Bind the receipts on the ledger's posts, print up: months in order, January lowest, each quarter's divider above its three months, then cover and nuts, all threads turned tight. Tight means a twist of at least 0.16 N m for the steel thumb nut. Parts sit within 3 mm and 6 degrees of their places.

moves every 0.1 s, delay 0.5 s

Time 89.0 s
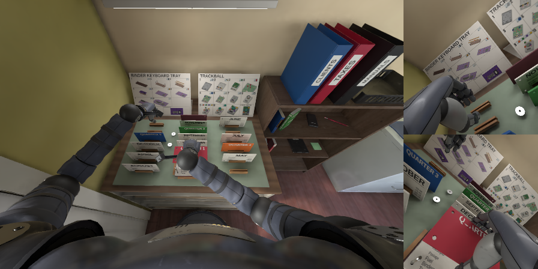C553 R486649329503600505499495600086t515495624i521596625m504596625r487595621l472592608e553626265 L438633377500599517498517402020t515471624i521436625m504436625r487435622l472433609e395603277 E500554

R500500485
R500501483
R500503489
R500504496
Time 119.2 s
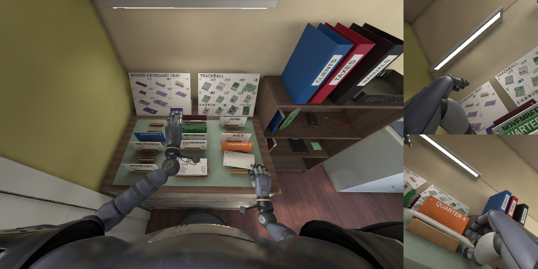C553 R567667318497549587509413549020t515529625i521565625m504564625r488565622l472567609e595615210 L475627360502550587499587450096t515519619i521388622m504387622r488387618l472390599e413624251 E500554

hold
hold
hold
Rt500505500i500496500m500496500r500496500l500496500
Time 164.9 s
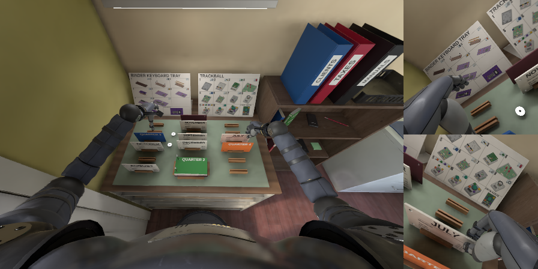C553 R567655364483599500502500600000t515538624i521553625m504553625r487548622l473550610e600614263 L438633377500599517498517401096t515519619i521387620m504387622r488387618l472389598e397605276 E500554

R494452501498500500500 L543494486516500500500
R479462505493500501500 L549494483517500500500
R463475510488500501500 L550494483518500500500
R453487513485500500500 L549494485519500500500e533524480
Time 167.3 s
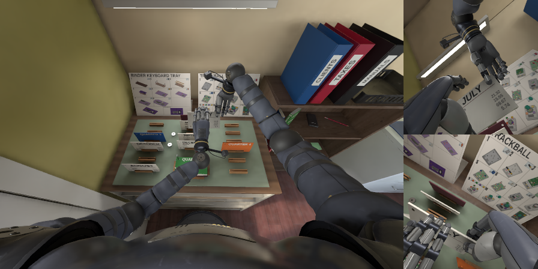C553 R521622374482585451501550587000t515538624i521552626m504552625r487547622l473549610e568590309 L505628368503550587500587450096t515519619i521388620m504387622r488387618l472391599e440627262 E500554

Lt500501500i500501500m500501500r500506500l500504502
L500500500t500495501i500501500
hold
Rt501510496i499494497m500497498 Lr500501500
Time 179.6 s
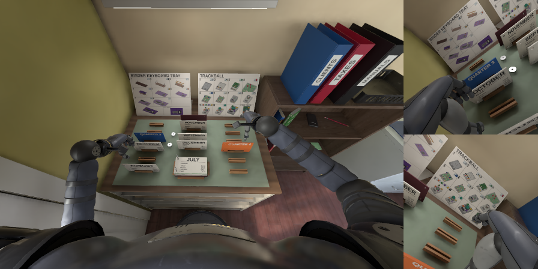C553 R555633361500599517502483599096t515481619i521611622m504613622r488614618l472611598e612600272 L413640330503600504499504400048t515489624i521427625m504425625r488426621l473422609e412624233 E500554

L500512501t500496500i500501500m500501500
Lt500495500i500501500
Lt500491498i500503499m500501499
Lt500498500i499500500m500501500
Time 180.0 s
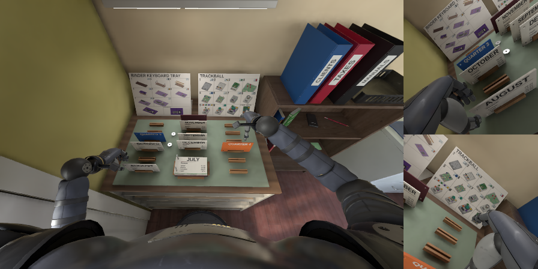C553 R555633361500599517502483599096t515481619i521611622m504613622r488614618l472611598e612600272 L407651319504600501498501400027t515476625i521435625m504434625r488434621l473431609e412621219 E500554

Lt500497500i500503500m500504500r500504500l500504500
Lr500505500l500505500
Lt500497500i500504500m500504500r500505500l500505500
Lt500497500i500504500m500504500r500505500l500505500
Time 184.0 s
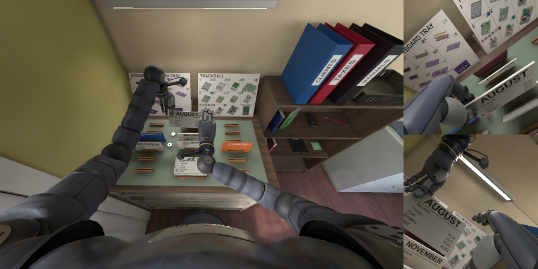C553 R500624358502557582501418557096t515481619i521611622m504613621r488614618l472611598e574623268 L466621373502592461498461408000t515461623i521447625m504446624r488451622l473449610e430599303 E500554

R501501501500499500500
R501499499 L500500499
hold
R500500501t500504503i500493503m500496503r500496502l500497502
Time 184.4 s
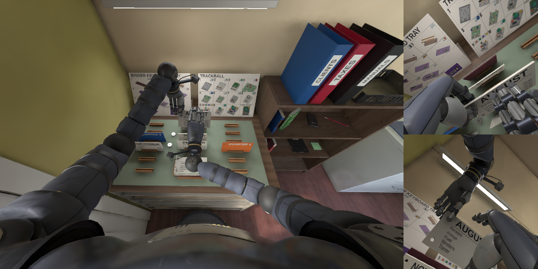C553 R490626365502544590501410544096t515481619i521611622m504613621r488614618l472611598e562623273 L475621374502590456498456410000t515461623i521447625m504446624r488451622l473449610e434593308 E500554

R501501506499500501500t500512505i500483504m500488504r500488504l500490506
R502502510499499502500t500513504m500487503l500490506
R502502508t500512502i500494500m500488501r500490502l500491506
R502502505500499501500i500498499m500494500r500494500
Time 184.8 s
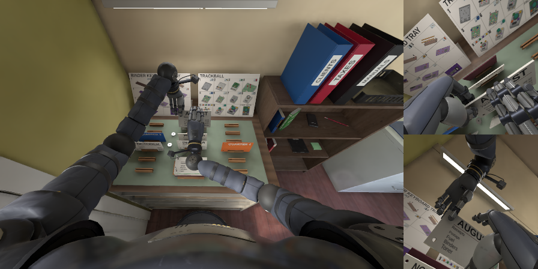C553 R490626367501544590501410544096t515481619i521611622m504613621r488614618l472611598e561622275 L475621374503590456498456410000t515461624i521447625m505446625r488451622l473449610e433593308 E500554

Rt500491497i500502500m500495500r500495500
Ri500499500m500499500r500494500l500496502
Rt500495499i500497500m500499500l500496502
R500500500i500497500
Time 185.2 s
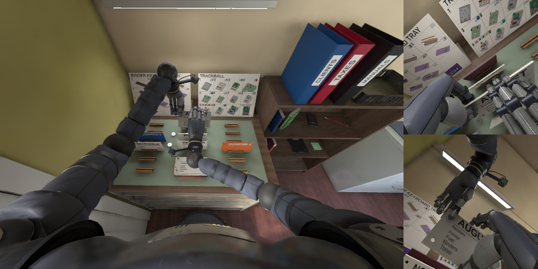C553 R491627369500544590502410544091t515492624i521595626m504601625r488603621l472602603e561622276 L475621374503590456498456410000t515461624i521447625m505446625r488451622l473449610e434593308 E500554

Rt500500501i500497500m500497500
Rt500507502
Rt500510502m500497500
Rt500510501
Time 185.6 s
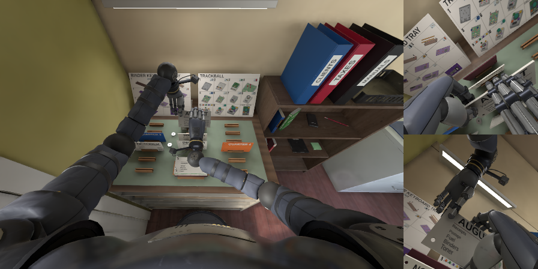C553 R491627370499544590502410544095t515486621i521596625m504596625r488595621l472597606e561621276 L475621374503590456498456410000t515461624i521447625m505446625r488451622l473449610e434593308 E500554

Rt500504501i500496500r500494500l500495502
Rt501503501 Lt500495498i499504499m500502499
Rr500499500 Lt501500500i500499500m500501500e497498501
Rt500505502i500498501r500499500 Lt500501500i500498500m500498500r500498500l500498500
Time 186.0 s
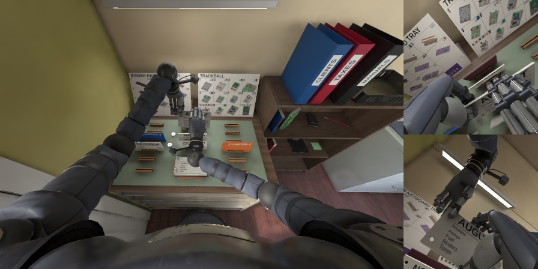C553 R491627370499544590502410544088t515490623i521593625m504594625r488594622l472594607e561621276 L475621374503590456498456410000t515461624i521447625m505446625r488451622l473449610e434593308 E500554

Lt500502500i500497500m500497500r500497500l500497500
Lt500503500i500496500m500496500r500495500l500495500
Rt500505501r500499500 Lt500507500i500492500m500492500r500492500l500492500
Lr500488500l500488500
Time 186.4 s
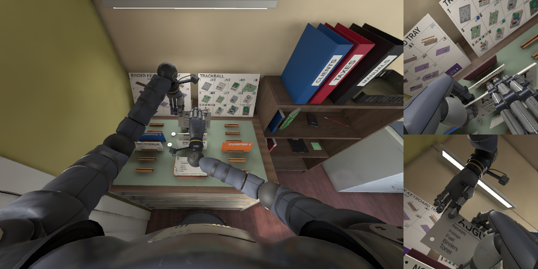C553 R491627370499544590502410544086t515491623i521592625m504593625r488591621l472590609e561621276 L475621374503590456498456410001t515462624i521447625m505446625r488451622l473449610e434593308 E500554

Li500495500m500495500r500489500l500491500
Ll500494500
Li500499500
L500499500
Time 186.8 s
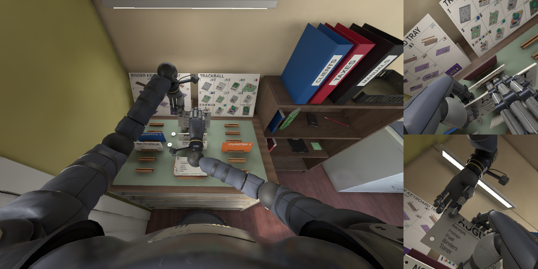C553 R491627370499544590502410544087t515491624i521593626m504593625r488592621l472589609e561621276 L475621374503590456498456410007t515465624i521443625m505443625r488447622l473445609e433592308 E500554

Lm499499500e496496502
L500496502e493491504
L499490505e493486507
R499500498498500500500 L495486507502499500500e491487506
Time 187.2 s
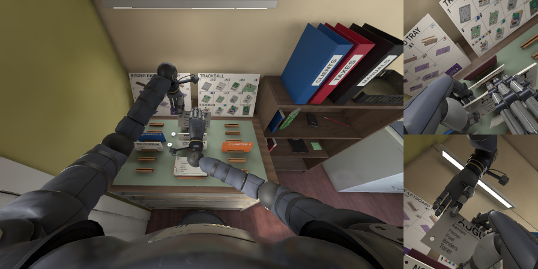C553 R491627370499544590502410544087t515491624i521593626m504593625r488593621l472589609e561621276 L475621374503590456498456410019t515470624i521437625m505436625r488435622l473434610e433592308 E500554

R499501494495500500500 L486485509506500500500
R499503489491500500500 L477492507511500500500
R498506484486500499500 L469506502515500501500
R497507480483499499500 L466517497516500501500
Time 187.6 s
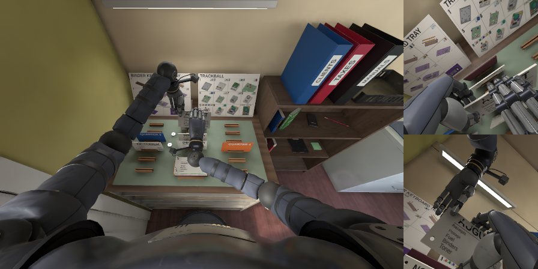C553 R491627370499544590502410544087t515491624i521593626m504593625r488593621l472589609e561621276 L475620374503590456498456410020t515470624i521436625m504436625r488435622l473434610e431591309 E500554

R497507478481499499500 L465520495517500500500e466526466
R498508479481500499500 L466520495517500500500e468525463
R497508480481500499500 L467520496517500501500
R498508480481500499500e494501496 L467520497517500501500
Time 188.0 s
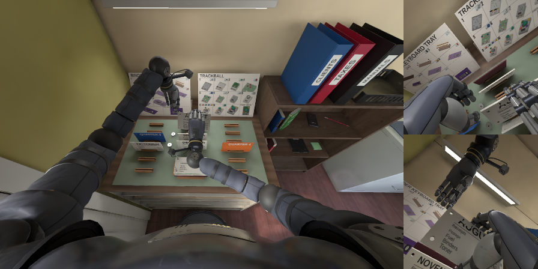C553 R490629367499554584502416554087t515491624i521593626m504593625r488593621l472589609e561622274 L467616378502594467499467405020t515470624i521436625m504435625r488435622l473434610e424588309 E500554

R497508480481499499500e494500498 L468520496516500501500
R497509480481499499500e492501498 L473516497513500501500
R498509480481500500500e490501498 L482511498509500500500
R498508481481500500500 L490506499505500500500
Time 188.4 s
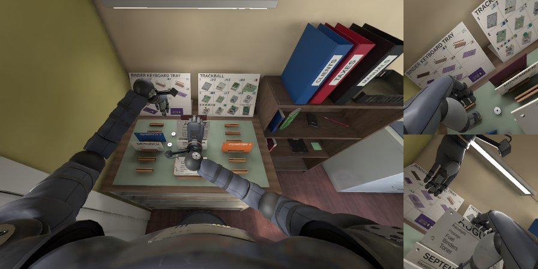C553 R489633357499575566501434575087t515491624i521593626m504593625r488593621l472589609e561625269 L452624378502600493499493400020t515470624i521436625m504435625r488435622l473433610e410598295 E500554

R498509481480499499500
R498512478481499499500
R498517475483500499500
R498519475487500499500
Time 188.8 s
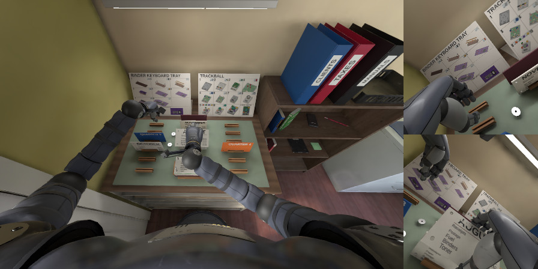C553 R488638347500591541499459591087t515491624i521593626m504593625r488593621l472589609e558626267 L439632377500599514498514401020t515470624i521436625m504435625r488435622l473433610e398604280 E500554

R499517480
R500511488498500500500
R501505495
hold
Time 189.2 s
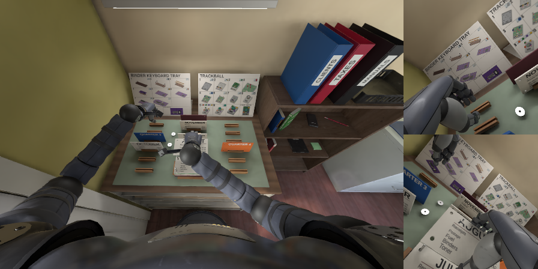C553 R487643336500599513498487599087t515491624i521593626m504593625r488593621l472589609e553626266 L438633377500598517498517402020t515470624i521436625m504435625r488435622l473433610e396604276 E500554

hold
hold
R500500491501500501500
R500500482501500503500
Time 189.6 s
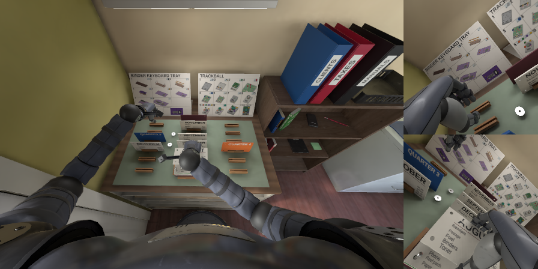C553 R486649329500600504498496600087t515491624i521593626m504593625r488593621l472589609e552627261 L438633377500599517498517402020t515470624i521436625m504435625r488435622l473433610e396604277 E500554

R500502485
R500503493
R500505499
R500507501
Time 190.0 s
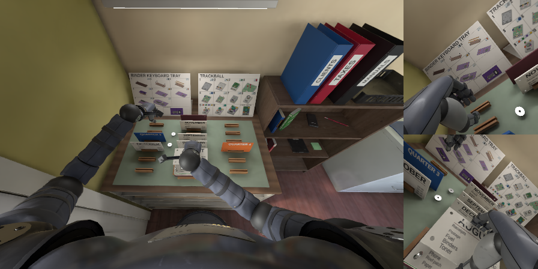C553 R487650328500600504498496600087t515491624i521593626m504593625r488593621l472589609e552627261 L438633377500599517498517401020t515470624i521436625m504435625r488435622l473433610e396604276 E500554

R500508500e504500501
R501508499
R501505500
R500501500
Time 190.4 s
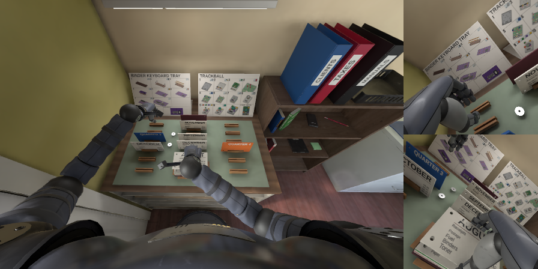C553 R486651323498600505498495600087t515491624i521593626m504593625r488593621l472589609e554629257 L438633377500599517498517402020t515470624i521436625m504435625r488435622l473433610e396604277 E500554

hold
hold
R500501500 Lt500505500i500495500m500495500r500495500l500495500
R500504500 Lt500514500i500486500m500487500r500489500l500488500
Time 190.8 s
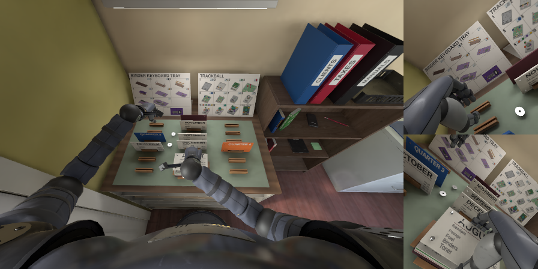C553 R486654323498600505498495600087t515491624i521593626m504593625r488593621l472589609e555629256 L438633377500599517498517401020t515470624i521436625m504435625r488435622l473433610e396604276 E500554

R500510500500499500500 Lt500521500i500479500m500481500r500482500l499479500
R500515500 Lt500525500i500475500m500477500r500477500l499479498
R500518500 Lt500523501i500474500m501477501r500477501l500481495
R500517500 Lt500525497i500476497m501477499r500477498l500481490
R501511499 Lt500518495i500482494m500480496r500482497l500482491
Lt500513494i500491495m500486495r500485495
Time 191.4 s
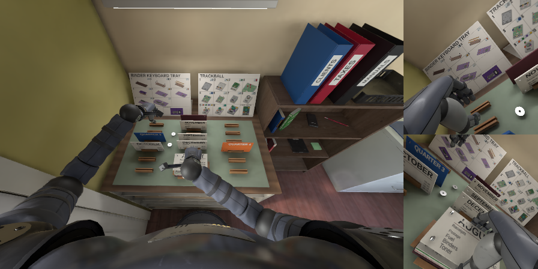C553 R486655323498600505498495600087t515491624i521593626m504593625r488593621l472589609e555629256 L438633377500599517498517401030t515475624i521431625m504430625r488430622l473428610e396604276 E500554

Lt501507497i500491496r500491497
Lt502504498i500493496m500497499l499496497
Rt499504501i500498500r500499500 Lt500501500
R500501500t500501500i500499500r500499500 Lt501501499
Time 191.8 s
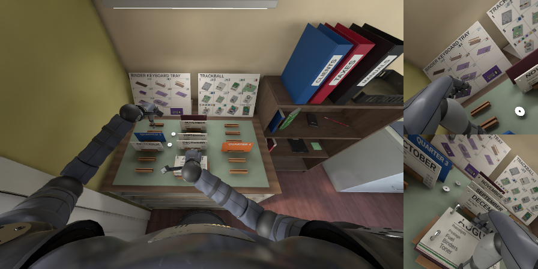C553 R486662324498600505497495600087t515491624i521593626m504593625r488593621l472589609e556629255 L438633377500599517498517401093t515506625i521396625m504401626r487401622l473403606e396604276 E500554

Rt500499500i500501500m500501500r500501500l500501500 Lt501500500
R500496500t500498500i500502500m500503500r500502500l500502499 Lt499500500
R500488500t500497499i500504500m500504500r500504500l500504499
R500476500t500497499i500504500m500505500r500505500l500505498 Lt498500500
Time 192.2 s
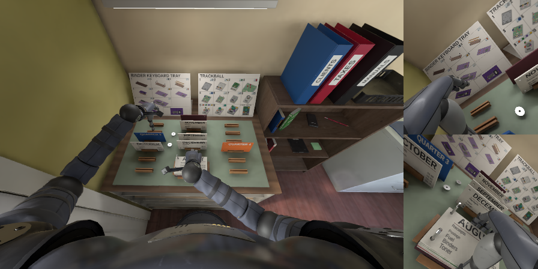C553 R486663323498600505497495600087t515491624i521593626m504593625r488593621l472589609e557629254 L438633377500599517498517402096t516519619i521389622m504387621r487386618l472391599e396604276 E500554

R500468500t500491495i500513497m500515498r500516498l499517492e496498508
R500465500t500491495i500515495m500516496r500517496l500514493e494498511
R500466500t500495497l499514491e492498510
R500474500m500505498e493498508
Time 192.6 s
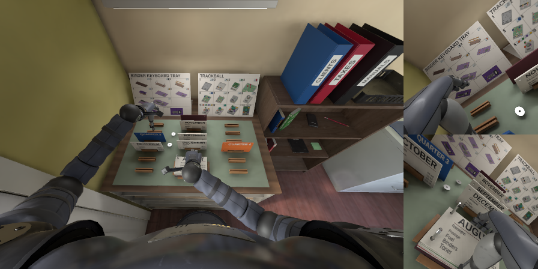C553 R486662323498600505497495600091t515489623i521595625m504594625r487594621l473589609e556629254 L438633377500599517498517401096t517519619i521389622m504387621r487386618l472389597e396604276 E500554

R500484500l500504497
R500493500t500501500l500504497
R500498500
hold
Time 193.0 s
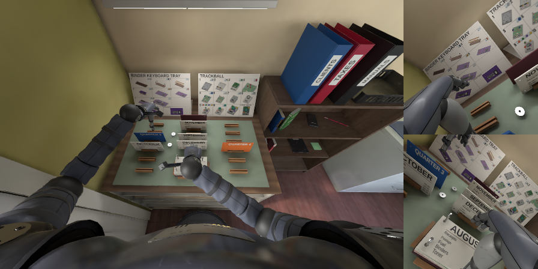C553 R486650323498600505497495600096t515481620i521607623m504608623r487608620l472603603e555628257 L438633377500599517498517401096t515519619i521389622m504387621r487386618l472389597e396604277 E500554

Rl499503498
R500500501t500503502i500495503m500496502r500497502l499493505
R503499506499501501500t500510505i500487505m500488504r500489504l500487508
R506499514499501502500i500486504
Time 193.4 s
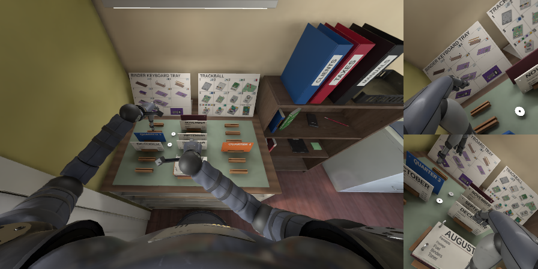C553 R486642323498600505497495600096t515480619i521613620m504613621r487613617l473608600e553628260 L438633377500599517498517401096t515519619i521389622m504387621r487386618l472389597e396604276 E500554

R512500526499500503500t500510503i500489502m500490502r500490502l500493504
R517500536499501504500t500508501i500490500m500488500r500489501l500491504e512495518
R519500542499501504500t500506501i500487500m500488500r500487500l500490503e522489531
R520500545499501505500i500487500m500488500r500488500l500488502e529484539
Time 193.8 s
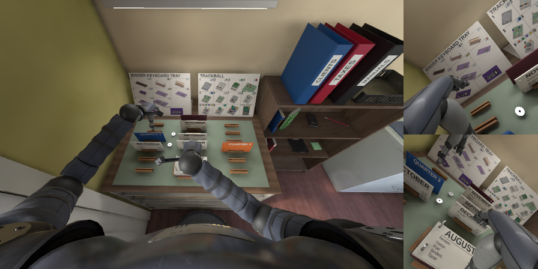C553 R486642324498600505497495600096t515482620i521611622m504611622r487612619l472606601e552628260 L438633377500599517498517401096t515519619i521389622m504387621r487386618l472389597e396604276 E500554

R521499546499502505500t499509500i500487500m500488500r500488500l500489500e526483534
R521500544499502505500t500512500i500487500m500488500r500488500e523482530
R519504541499501505500i500488500m500488500r500488500l500492499e517484523
R517510536499501504500t500511500i500488500m500488500r500488500l500488500e509490514
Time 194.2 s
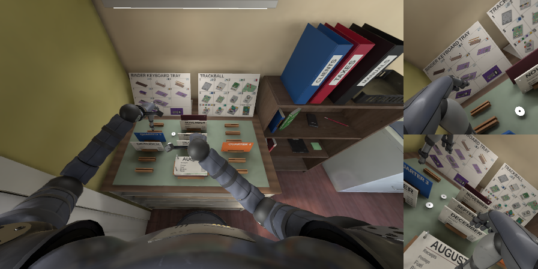C553 R492642336493600503499497600084t516495624i521593625m504595625r487597622l472592608e555626265 L438633377500599517498517402096t515519619i521389622m504387621r487386618l472389597e396604277 E500554

R511521522t500511500i500490500m500488500r500488500e503498503
R504529509t500511500i500495500m500490500r500490500l500495500e500503495
R500526501t500511500i500497500m500495500r500495500l500498500e499504493
R499518499t500512500m500497500r500497500
